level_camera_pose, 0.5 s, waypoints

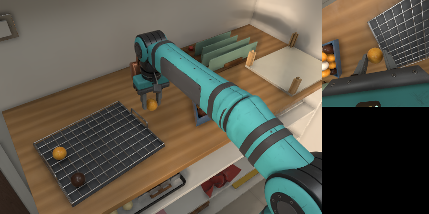R -20 642 695, -1 100 -1, -90 -1 -44, 43. Camera 781, 1 69 73, 100 -2 0
R495660424499600499410499456043

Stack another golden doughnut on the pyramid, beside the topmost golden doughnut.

R539654455500600499410500456042
